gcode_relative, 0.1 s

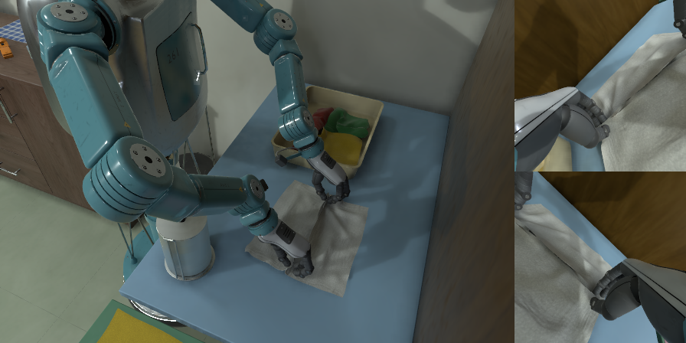R 463 -281 813, 2 0 -100, 98 -20 2, 9, tips 16 39 121, 21 60 123, 4 66 124. L 513 -58 812, 2 -1 -100, -98 20 -2, 5, tips 16 -41 121, 20 -58 122, 4 -62 123. Base. Camera 519 -775 1582, -19 69 -70, 97 26 0

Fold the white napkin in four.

T1 G91 G1 X0.3 Y0.3 Z-0.9 A0.0 B0.0 C0.0 S15.0
T2 G91 G1 X0.0 Y0.0 Z0.0 A0.0 B0.0 C0.0 S12.0
T2 M100 (thumb) -0.4 0.9 0.0
